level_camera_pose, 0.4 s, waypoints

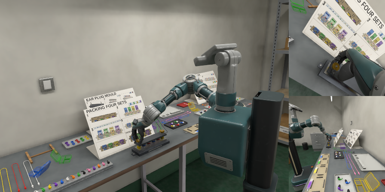R -60 587 1120, -1 100 1, -66 -1 75, 19, tips 16 30 123, 25 64 126, 5 64 125, -9 40 61, -20 39 55. Base. Camera 668, -1 27 96, 100 5 0
R485647530499600501434499575019t500500500i500500500m500500500r500500500l500500500 B500500500

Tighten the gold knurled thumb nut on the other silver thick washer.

R486647528499600501477499597003t504528489i496480492m500482492r500500496l500501497
